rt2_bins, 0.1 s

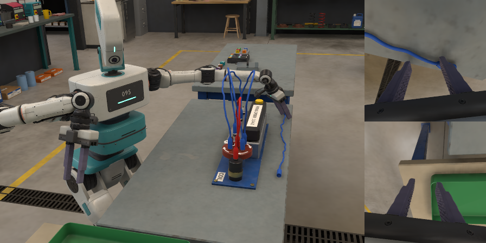R 376 -437 163, 10 -36 -93, 97 26 0, 44. L 486 799 24, 25 43 -86, -86 50 0, 61. Base. Camera 1429 -1024 826, -63 67 -38, 74 67 -4

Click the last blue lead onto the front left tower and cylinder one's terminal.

0 128 128 128 128 128 128 166 128 129 126 128 128 128 134 128 128 128
